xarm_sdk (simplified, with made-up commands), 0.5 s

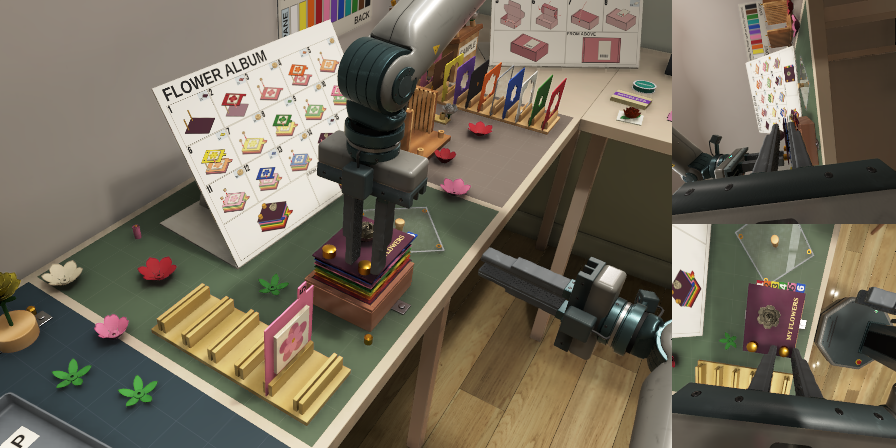R 565 -23 110, 0 0 -100, -100 -2 0, 28. L 430 -147 79, 100 -9 0, 0 0 -100, 16. Base. Camera 258 531 631, 44 -68 -59, -83 -56 2
right.set_servo_cartesian([565.0, -23.2, 110.3, 179.9, 0.1, -88.7])
right.set_gripper_position(185)
left.set_servo_cartesian([430.4, -147.3, 79.0, -90.0, -0.3, -95.3])
left.set_gripper_position(105)
base.move(0.0, 0.0, 0.0)

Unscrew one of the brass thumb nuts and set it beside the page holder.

right.set_servo_cartesian([565.2, -23.3, 105.4, 179.9, 0.1, -89.9])
left.set_servo_cartesian([430.3, -147.4, 79.1, -90.0, -0.2, -95.3])
base.move(-0.1, 0.1, 0.0)
